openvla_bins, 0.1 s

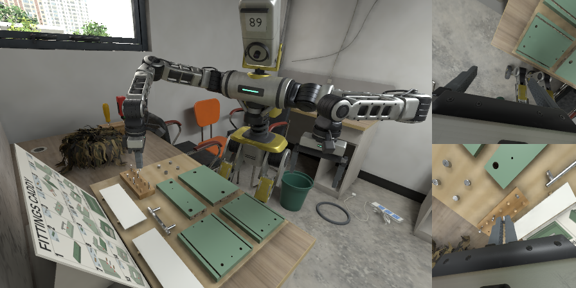R -280 73 784, -6 90 43, 21 43 -88, 7. L 289 94 640, -6 90 43, -83 -28 47, 110. Base. Camera 533, 6 -90 -43

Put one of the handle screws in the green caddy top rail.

145 133 127 128 128 128 0 128 128 128 128 128 128 255 128 128 128
